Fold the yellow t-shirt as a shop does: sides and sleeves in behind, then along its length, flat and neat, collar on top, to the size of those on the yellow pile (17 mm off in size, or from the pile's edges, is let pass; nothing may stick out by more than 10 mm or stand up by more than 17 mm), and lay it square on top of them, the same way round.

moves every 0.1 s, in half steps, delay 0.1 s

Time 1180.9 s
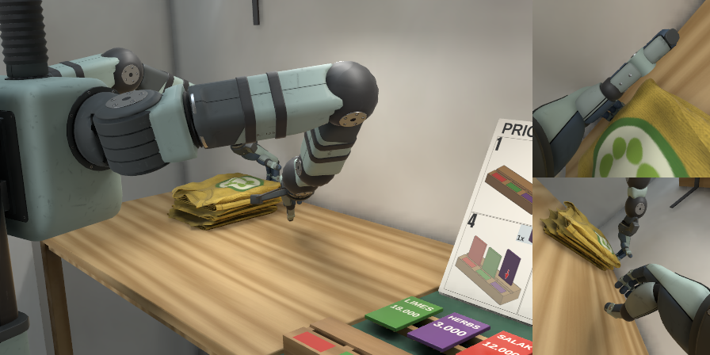C514 R504600601498588547497453588028t513519604i518560605m503560605r490560602e521529500 L492605661496600497420495440033t603496528i518450606m504450605r490449602e423525606

L489500493i499501499
L489498493i499502499
L489498493i499502500
L489498493i500502501
L490498495i501504501
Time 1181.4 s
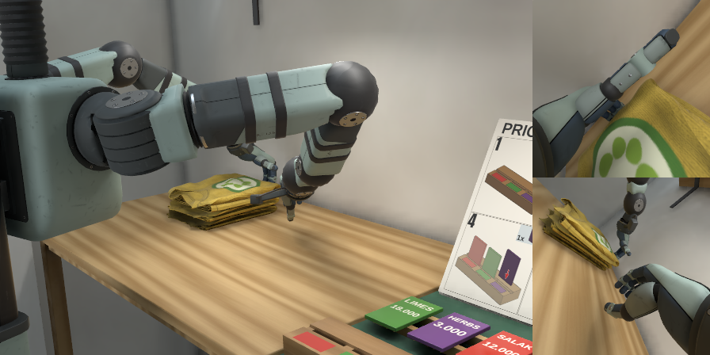C514 R504600601498588547497453588028t513519604i518560605m503560605r490560602e521529500 L490605659496600497420495440033t603496528i517450605m504450605r490449602e423522606

L492500496i502503501
Li502502500
Li501500499
Li501493500
Li498493500
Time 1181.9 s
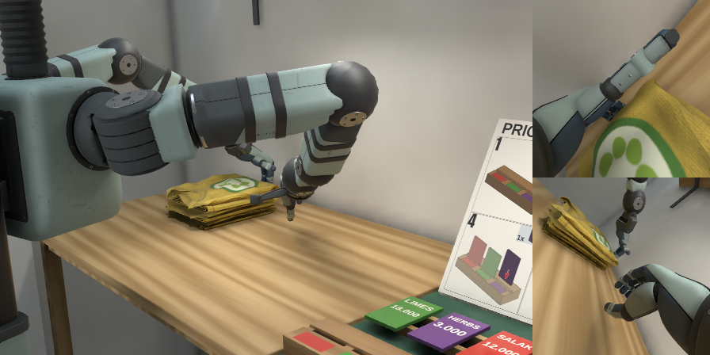C514 R504600601498588547497453588028t513519604i518560605m503560605r490560602e521529500 L489605659496600497420495440032t603496528i519452606m504450605r490449602e423520605

Li497493500
L501496502i498501499
L504496505i500504500
L504496507i501505500
L506496506
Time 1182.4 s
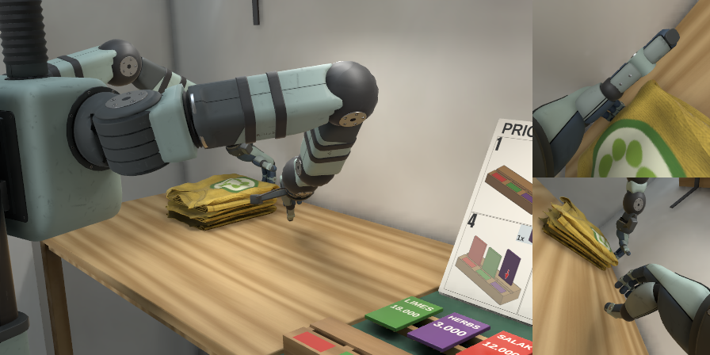C514 R504600601498588547497453588028t513519604i518560605m503560605r490560602e521529500 L490605659496600497420494440035t603496528i517447605m504450605r490449602e423522606

L506496506
L504494505
L501492504
L501490502
L498484501
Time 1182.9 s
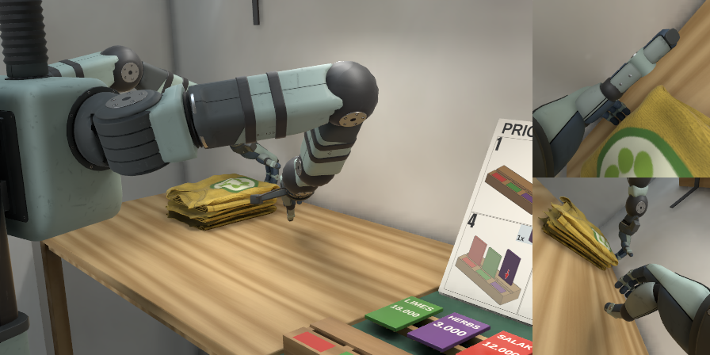C514 R504600601498588547497453588028t513519604i518560605m503560605r490560602e521529500 L492604661496600497420495440033t603496528i518450606m504450605r490449602e423524606

L497474499
L496468499
L496464499
L496464501
L494464502
